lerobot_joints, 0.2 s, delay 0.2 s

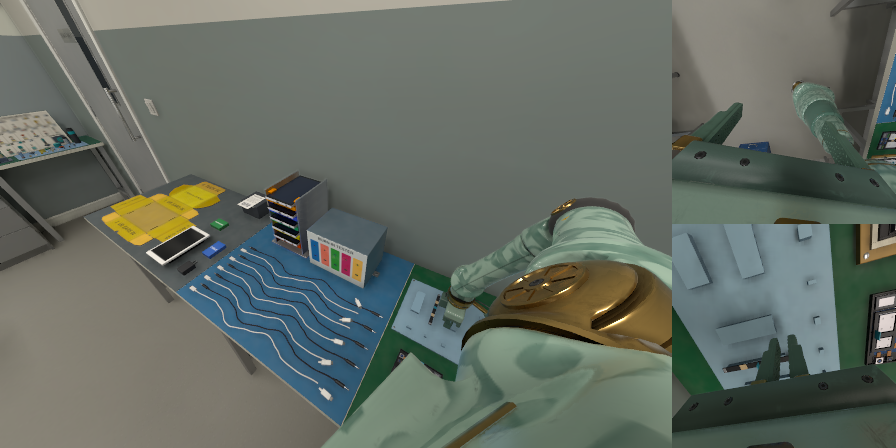R joints 29 83 -97 85 91 -29 -5, 149 -571 954, -5 -2 -100, -32 95 0, 12. L joints 76 89 -74 128 127 -111 74, 299 398 1288, 0 0 -100, 0 -100 0, 110. Torso joints 607. Base. Camera 81 -53 1657, 62 -48 -62, -62 -79 0
{"right_j1.pos": 29.0, "right_j2.pos": 83.2, "right_j3.pos": -96.7, "right_j4.pos": 85.2, "right_j5.pos": 91.3, "right_j6.pos": -28.9, "right_j7.pos": -4.6, "right_grip.pos": 11, "left_j1.pos": 75.7, "left_j2.pos": 89.4, "left_j3.pos": -73.7, "left_j4.pos": 127.5, "left_j5.pos": 127.4, "left_j6.pos": -111.4, "left_j7.pos": 74.4, "left_grip.pos": 100, "t1.pos": 606.9, "forward.pos": 0.0, "left.pos": 0.0, "turn_left.pos": 0.0}

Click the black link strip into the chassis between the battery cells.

{"right_j1.pos": 30.0, "right_j2.pos": 76.5, "right_j3.pos": -91.2, "right_j4.pos": 68.3, "right_j5.pos": 113.5, "right_j6.pos": -34.3, "right_j7.pos": -26.8, "right_grip.pos": 11, "left_j1.pos": 75.7, "left_j2.pos": 89.5, "left_j3.pos": -73.7, "left_j4.pos": 127.5, "left_j5.pos": 127.4, "left_j6.pos": -111.4, "left_j7.pos": 74.3, "left_grip.pos": 100, "t1.pos": 606.9, "forward.pos": 0.0, "left.pos": 0.0, "turn_left.pos": 0.0}
